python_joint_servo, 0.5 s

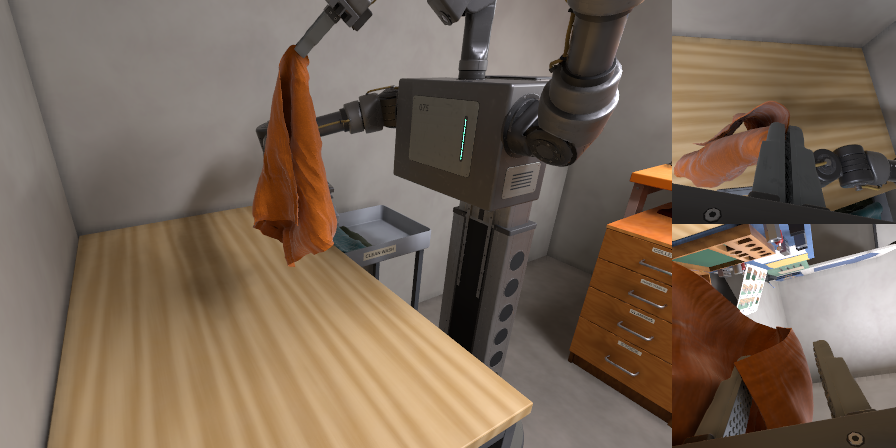R joints 75 30 -90 111 -8 0 74, 499 77 1042, 12 98 -18, -99 12 0, 46. L joints 143 26 -93 105 -65 16 -13, 520 65 1346, 58 -41 -71, -36 -90 23, 2. Torso joints 716. Base. Camera 805 686 1320, -45 -80 -39, -87 49 0
right.servo_j([1.301, 0.532, -1.564, 1.942, -0.148, -0.003, 1.299])
right.gripper.move(0.046)
left.servo_j([2.497, 0.458, -1.630, 1.836, -1.131, 0.284, -0.225])
left.gripper.move(0.002)
torso.move(0.716)
base.move(0.000, 0.000, 0.000)

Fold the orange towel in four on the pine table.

right.servo_j([1.289, 0.514, -1.564, 1.919, -0.138, 0.003, 1.283])
right.gripper.move(0.032)
left.servo_j([2.496, 0.458, -1.630, 1.836, -1.130, 0.283, -0.225])
left.gripper.move(0.000)
